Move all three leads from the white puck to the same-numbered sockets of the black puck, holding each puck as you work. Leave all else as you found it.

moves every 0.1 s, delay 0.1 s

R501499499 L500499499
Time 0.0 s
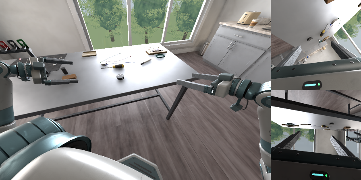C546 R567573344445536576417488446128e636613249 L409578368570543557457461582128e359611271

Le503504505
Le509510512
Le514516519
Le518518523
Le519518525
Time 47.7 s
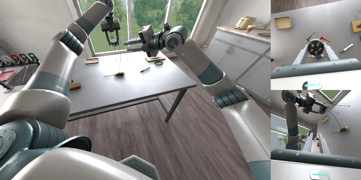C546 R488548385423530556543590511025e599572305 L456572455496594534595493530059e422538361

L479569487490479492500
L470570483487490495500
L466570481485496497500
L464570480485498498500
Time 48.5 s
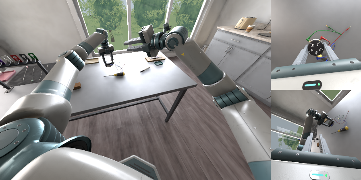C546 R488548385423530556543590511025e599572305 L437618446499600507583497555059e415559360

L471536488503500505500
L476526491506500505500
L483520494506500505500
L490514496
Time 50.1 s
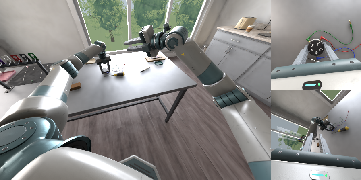C546 R488548385423530556543590511025e599572306 L426634443492599511583500556059e404569354

hold
L501498498
L501497498499502500500
L501492497495510498500
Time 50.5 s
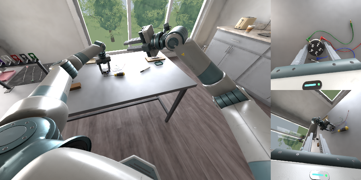C546 R488548385423530556543590511025e599572305 L426634443492599512583500556066e404569354

L502488497492519497500
L502485497490525495500
L503485497491525495500
L501489498494517496500
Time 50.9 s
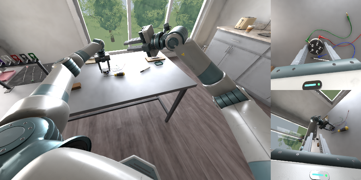C546 R488548385423530556543590511025e599572305 L426631443497600504592501538066e408567356

L501493497497509498460
L500496498499503500460
L501498498500501500460
L501498498500500500490
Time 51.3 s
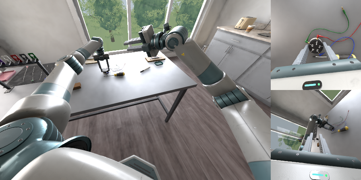C546 R488548385423530556543590511025e599572305 L427629443500600500596500527059e412565358

L501499498500500500490
L501498498500500500490
hold
L500498498
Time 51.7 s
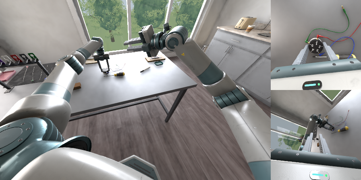C546 R488548385423530556543590511025e599572305 L427629443500600500596500527059e412565358

hold
hold
hold
hold
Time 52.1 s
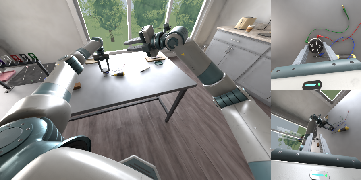C546 R488548385423530556543590511025e599572305 L427629443500600500596500527059e412564358

hold
hold
hold
L500498497
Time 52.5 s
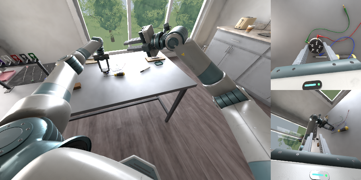C546 R488548385423530556543590511025e599572305 L427629443500600500596500527059e412564358

hold
hold
hold
hold
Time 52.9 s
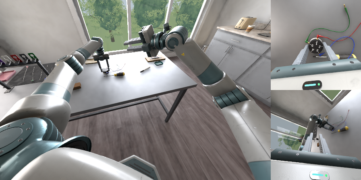C546 R488548385423530556543590511025e599572305 L426629443500600500596500527059e412565358

R500499499500500500476 L501486498500499500500
R499499499 L502472498501498499500
R497499500 L503453497501497497500
R497498499 L505440495501495495500
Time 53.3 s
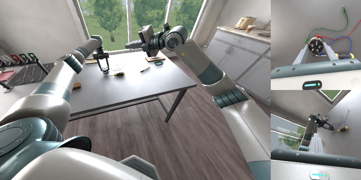C546 R488548385423530556543590511000e599572305 L427625443501600500596499528059e412563358

R496498500 L507430493501494493500
R496498500e495500502 L509424491502492491500e493468499
R496499501 L511420490502491490500e494467499
R496499500 L512419489501491489500e497464498
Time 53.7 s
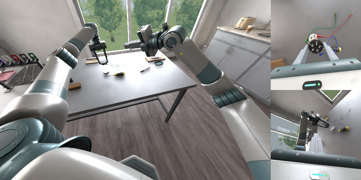C546 R486548386423530556543590511000e598572306 L429603441508600502593491535059e408556357

R496499500 L515420486501491489500
R496499500 L519422482501491489500
R496499500 L525426475501491489500
R496498500 L530431468500491489500e485474491
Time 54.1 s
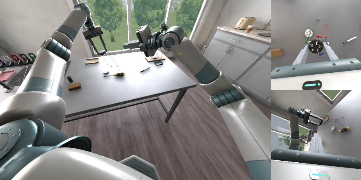C546 R485548386423531556543590511000e597572307 L433578437520598506587480544059e405545356

R496498500 L536442460499491490500e479479487
R496498500 L542453454499492490500e473483483
R496498500 L548469447499492489500e471495484
R497499501 L553481443499493489500e472505484
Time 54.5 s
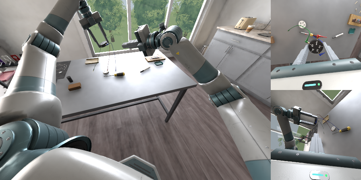C546 R484548387423531556543590511000e595571307 L445560426529595509580470552059e398539352

R497499501 L555490440498493489500e475509486
R497499501 L555493440498494490500
R497498500 L548495447498495491500
L538496457498496492500
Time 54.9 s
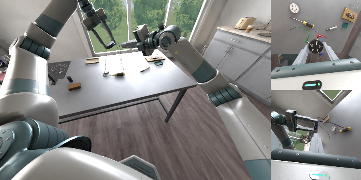C546 R482548388423531556543590511000e594571308 L462556407539592511572463559059e389540347

R498499499 L525498472
hold
hold
hold
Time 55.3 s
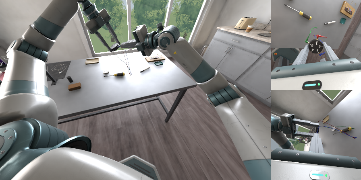C546 R482548388423531556543590511000e593571308 L469556399543589511568460561059e386542345

L501499498
hold
hold
hold
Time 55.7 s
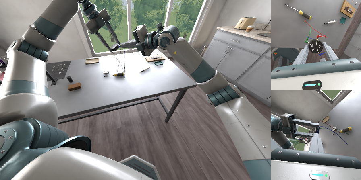C546 R482548388423530556543590511000e593571308 L469556399544589511568460561059e386542345

hold
hold
hold
hold
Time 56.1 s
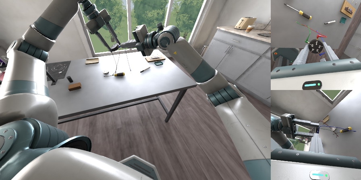C546 R482548388423530556543590511000e593571308 L469556399544589511568460561059e386542345

hold
hold
hold
hold
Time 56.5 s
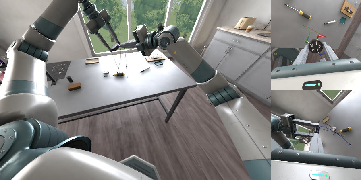C546 R482548388423530556543590511000e593571308 L469556399544589511568460561059e386542345

hold
hold
hold
hold
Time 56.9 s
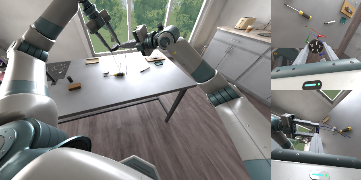C546 R482548388423530556543590511000e593571308 L469556399544589511568460561059e386542345

hold
hold
hold
hold
